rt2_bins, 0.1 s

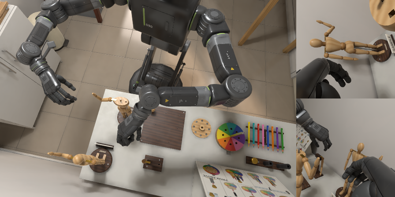R 535 -184 313, -6 57 -82, 68 62 38, 50, tips 15 14 125, 21 79 126, 4 80 125, -12 80 122, -27 82 109. L 598 129 284, 43 39 -81, -69 73 -1, 33, tips 15 -23 124, 24 -70 125, 7 -70 125, -10 -40 66, -22 -39 60. Base. Camera 645 222 1033, -30 -14 -94, -43 90 0

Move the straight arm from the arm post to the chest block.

0 128 128 128 128 128 128 122 128 128 128 128 128 128 128 128 128 128 128 128 128 128 128 131 131 126 127 128 143 167 128 128 128 128 128 128 128 128 128 128 128 128 128 128 128 128 128 128
